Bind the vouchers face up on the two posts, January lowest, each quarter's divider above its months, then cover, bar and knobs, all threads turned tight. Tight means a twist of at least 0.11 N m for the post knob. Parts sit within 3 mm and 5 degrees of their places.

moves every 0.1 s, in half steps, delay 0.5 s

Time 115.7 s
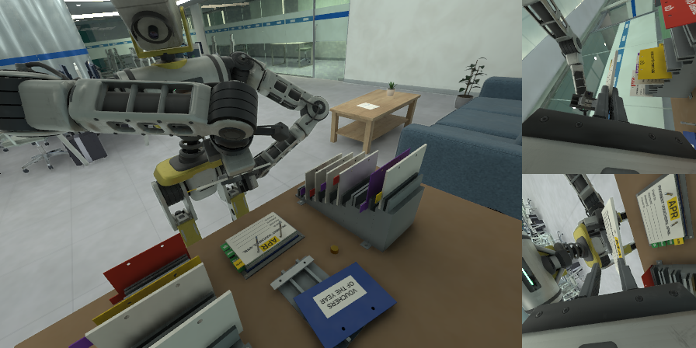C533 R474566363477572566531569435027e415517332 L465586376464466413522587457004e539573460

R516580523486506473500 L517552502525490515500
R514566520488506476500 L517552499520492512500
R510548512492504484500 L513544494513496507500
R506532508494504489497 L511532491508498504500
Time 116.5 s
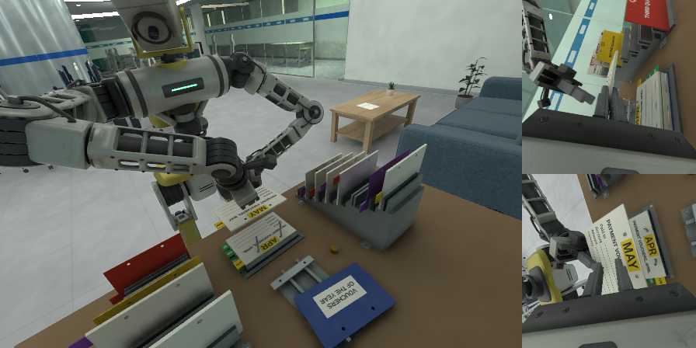C533 R481600373513585551546540421022e409526328 L472609378482498402501600498004e537577466

hold
hold
hold
L508500488
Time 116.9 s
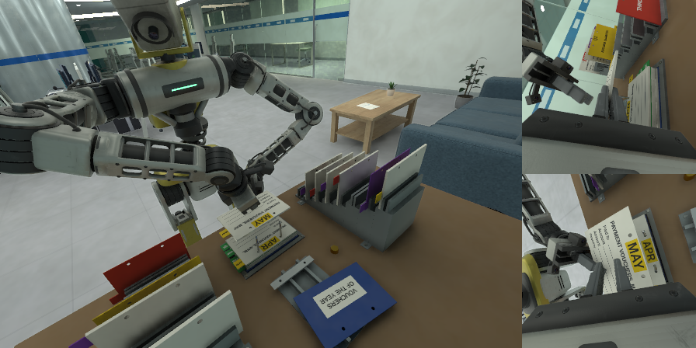C533 R481603373516585549547537420019e409527328 L473612377483501401500600500004e537577465

L517504476
L516510479
L511514486
L507516492
L503518497
L501520502
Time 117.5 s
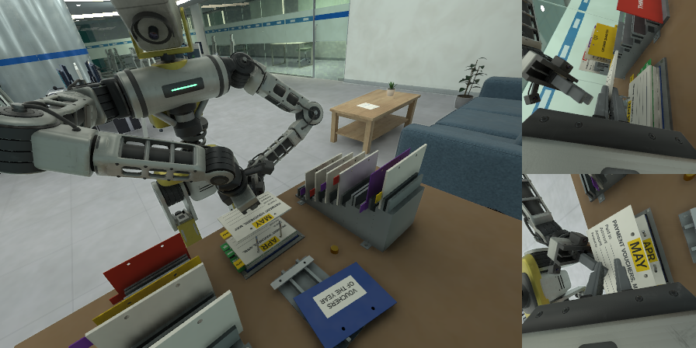C533 R481603373516585549547537420019e409527328 L475612375483500401500600500004e537577464

L498518501e495504491
hold
R500500500 L500502500
hold
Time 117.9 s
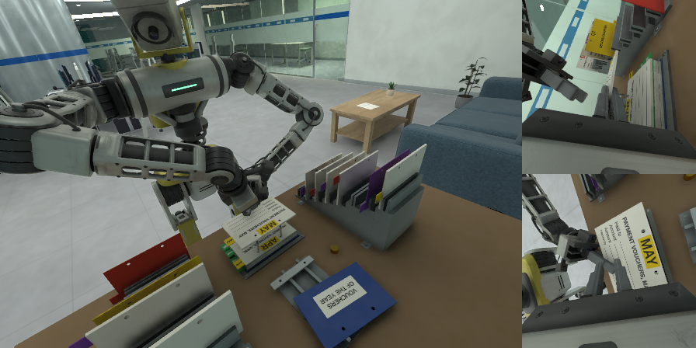C533 R481603373516585549547537420019e409527328 L477616373483500401500600500004e536578463

hold
R500498497497498497500 L500500500500500500520
R502498493496498495500 L500500500500500500539
R503496487494496492500
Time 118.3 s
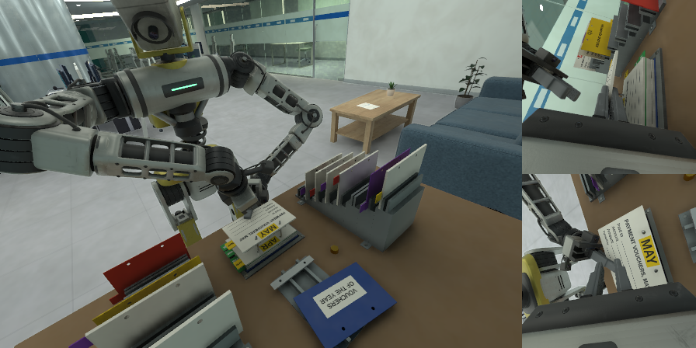C533 R481603373516585549547537420019e409527328 L477618373483500401500600500004e536578462

R503494482493494488500 L500500500500500500519
R505490478490494485500
R507488474489492483503 L498500501
R507488471488490482500 L492500512
R508488468486490480500 L482498525
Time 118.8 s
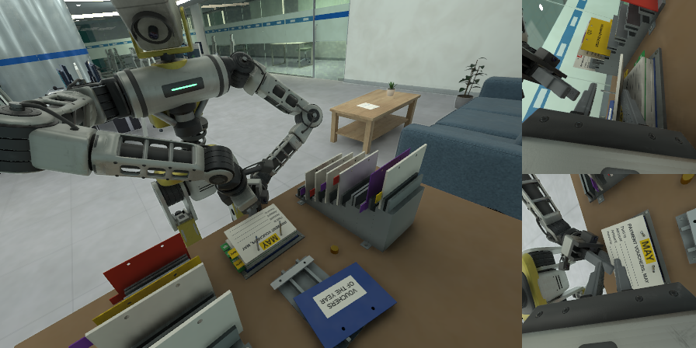C533 R482602372518586547549533420019e408526328 L477618373483500401500600500043e536578462

R508488468484490480500 L472496541501502502500
R508486468484490480500 L468492549507504505500
R506486469485490479500 L486486537518510509500
R508486468485490479500 L508482516526514513500
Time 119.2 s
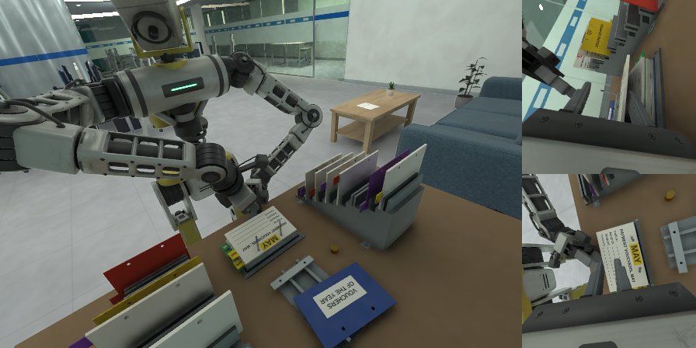C533 R483600366527587542558520421022e404525327 L476618374483500401500600500063e535579462

R508486468486490480500 L518478503530516514500
R509486470486490480503 L522478498531518516496e539432510
R508486468485490479500 L525478495531518516500
R508486468485490479500 L528478493530518514496
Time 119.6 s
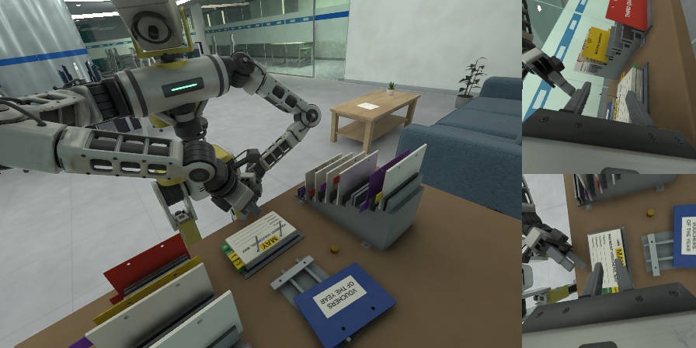C533 R485597359538586534565501424022e398524326 L471616383479506402497600507063e537577468

R506486469485490479500 L529478492530518514500
R506486469485490479500 L530476489531518516495
R508486468486490480500 L533476486533516515500
R508486468486490480500 L537474485531516513495
